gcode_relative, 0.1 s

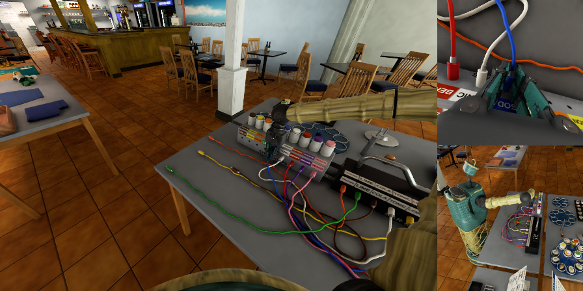R 672 -420 876, -1 1 -100, 82 58 -1, 16. Base. Camera 133 -19 1425, 76 -18 -62, -22 -97 0

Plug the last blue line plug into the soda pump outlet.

G91 G1 X1.1 Y-1.9 Z0.1 A0.0 B0.0 C0.0 S0.2
